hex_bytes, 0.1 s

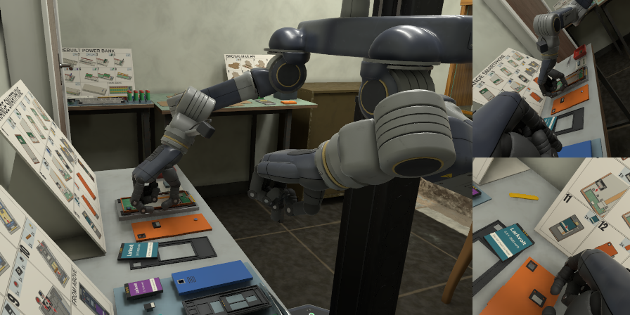R -150 352 722, 10 99 -9, -86 4 -51, 6, tips 18 32 106, 18 62 108, 6 43 74, -10 40 66, -22 39 60. L 66 241 501, -23 94 25, 63 34 -70, 0, tips 21 -44 80, 17 -48 124, 6 -44 75, -10 -40 66, -22 -39 60. Base. Camera 380, 1 30 95, 100 -3 0

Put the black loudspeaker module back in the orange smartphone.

82281D8457F580085AF02800800800800800800800800800800800800800800800800800800800800800FFF800800800800800800800800800800800800800800800800800800
